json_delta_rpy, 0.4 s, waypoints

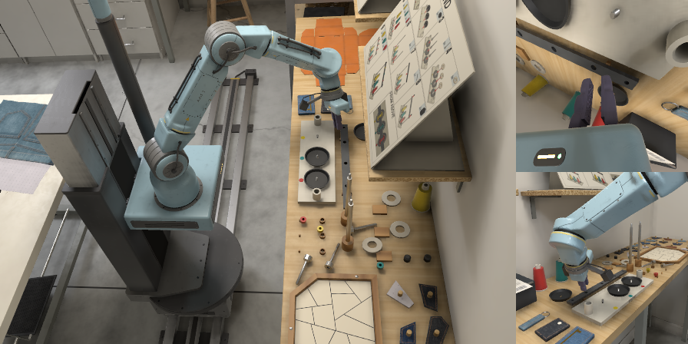R 589 142 62, 18 -41 -89, -35 82 -45, 13. Base. Camera 535 -960 1169, -13 63 -77, 99 8 -10

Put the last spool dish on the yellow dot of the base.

{"arm": {"position": {"x": 70.0, "y": 55.5, "z": -21.5}, "rotation": {"roll": 0.6, "pitch": -0.4, "yaw": 7.2}}, "base": {"forward": 0.0, "left": 0.2, "turn_left": 0.0}}
